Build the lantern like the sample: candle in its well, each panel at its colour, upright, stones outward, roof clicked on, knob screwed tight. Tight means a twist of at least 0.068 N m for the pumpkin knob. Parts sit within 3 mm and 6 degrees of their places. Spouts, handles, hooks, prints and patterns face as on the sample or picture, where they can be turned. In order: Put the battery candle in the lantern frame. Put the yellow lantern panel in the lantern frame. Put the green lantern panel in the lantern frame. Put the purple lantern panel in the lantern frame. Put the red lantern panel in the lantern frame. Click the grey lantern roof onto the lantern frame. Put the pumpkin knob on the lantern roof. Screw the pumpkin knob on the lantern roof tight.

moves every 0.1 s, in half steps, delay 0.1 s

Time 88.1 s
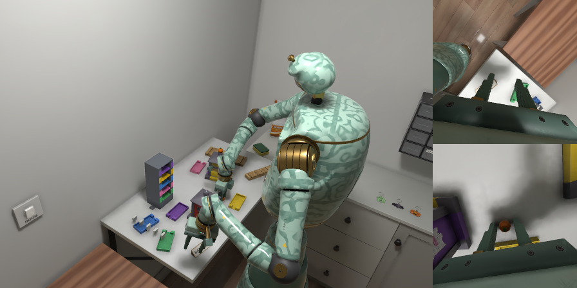C533 R525772551500600500538500592036e561686606 L494745454474597500404474506045e562704408

hold
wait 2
R500498500498500501495
hold
R501500502
hold
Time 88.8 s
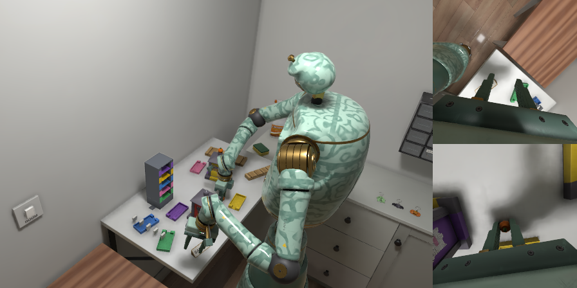C533 R525772551500600500538501592022e561686606 L494745454474597500404474506045e562704408

R502498499
R502490499
R500480500500498500500
R499470498500490500500
R496464495502476499500
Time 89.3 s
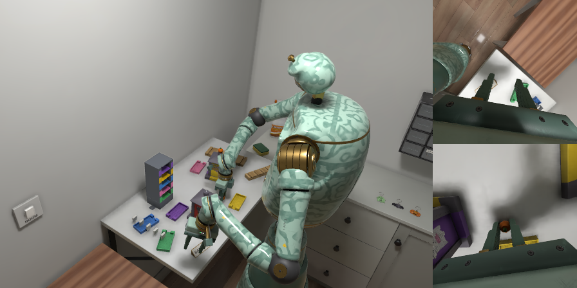C533 R525770551500600500538501593022e561685607 L494745454474597500404474506045e562704408

R494458489502458499500
R492456486500442500500
R489456483500426500500
R488456481500416500500
R488456481502414499500
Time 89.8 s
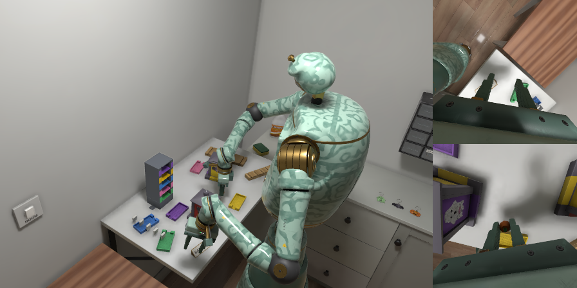C533 R523759548500600500494500600022e557679608 L494745454474597500404474506045e562704408

R488456481503412500500
R488456481501410502500
R488456481500412500500
R488456481500412500500
R487456480500412500500
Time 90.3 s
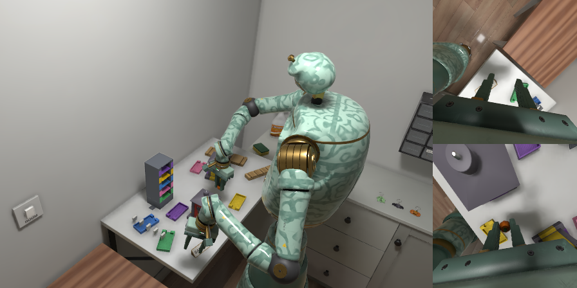C533 R520748543500600500423500564022e551672605 L494745454474597500404474506045e562704408

R489460478501412502500
R488462481501412502500
R488466481500412500500
R488470481500412500500
R488474481501412502500
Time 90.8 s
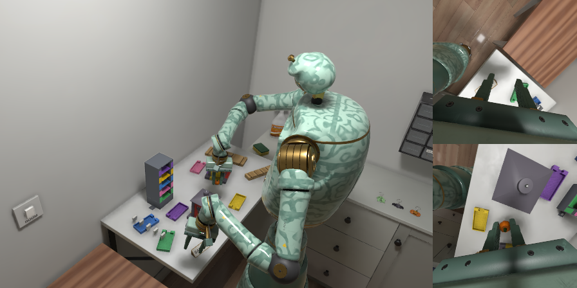C533 R516737538500600500401500486022e547667602 L494745454474597500404474506045e562704408

R488474481501412502500
R488476481501412502500
R488476481501412502500
R488480481501414502500
R488484481500412500500
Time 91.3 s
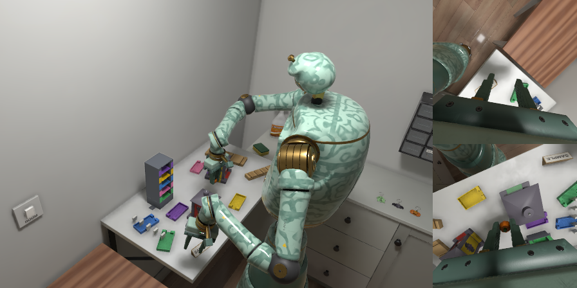C533 R513730533500600500443500418022e544665597 L494745454474597500404474506045e562704408

R488490481500412500500
R488494481501412502500
R488498481501410502500e499524476
R487500482501412502500e500522477
R488500481500412500500
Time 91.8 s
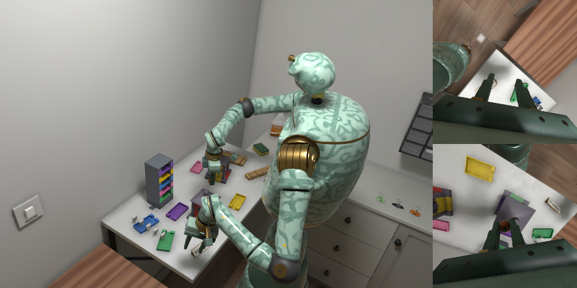C533 R509728528500600500522500402022e543668592 L494745454474597500404474506045e562704408

R488498481498412501500
R489502483498418501500
R491504484501426502500
R492506489501442502500
R494508492501462502500
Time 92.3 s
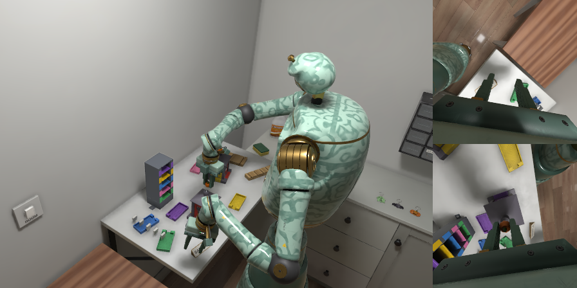C533 R506728523500600500583500445022e543672586 L494745454474597499404474506045e562704408

R498508494500480500500
R499506498500492500500
hold
hold
hold
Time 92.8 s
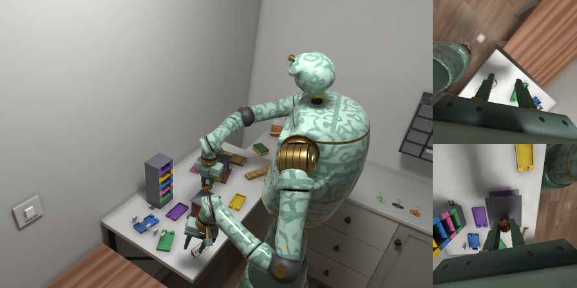C533 R505730522500600500592500461022e543674583 L494745454474597500404474506045e562704408

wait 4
R500504500
R500508500
R500510500
R498510501
R498510501
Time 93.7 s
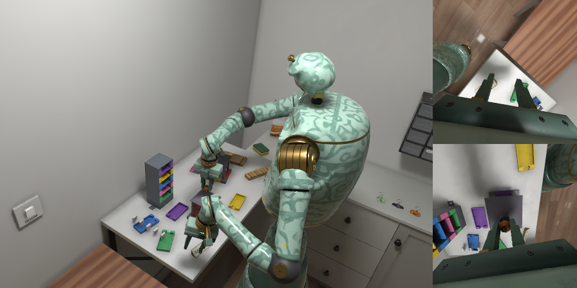C533 R505732522500600500592500461022e543674583 L494745454474597500404474506045e562704408

R500510500
R500506500500498500500
R500506500
hold
hold
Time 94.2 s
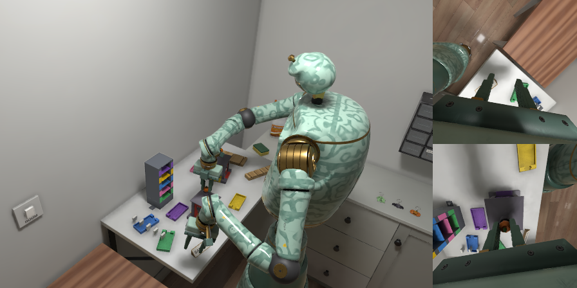C533 R505734522500600500593500462022e544676583 L494745454474597500404474506045e562704408

hold
R500502500498516501490
R500504500498534501500
R500504500500554500500
R500504500498570501500
